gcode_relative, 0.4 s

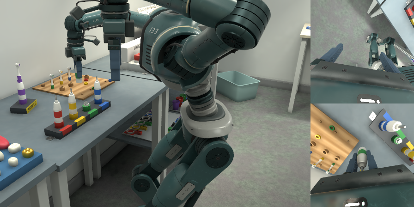R 420 -226 934, 0 -1 -100, -37 93 -1, 26. L 233 345 1138, 0 0 -100, 0 -100 0, 110. Base. Camera 199 1117 1381, -7 -91 -40, -100 8 1

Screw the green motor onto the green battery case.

T1 G91 G1 X-28.7 Y92.4 Z-6.4 A0.1 B0.0 C31.6 S21.7
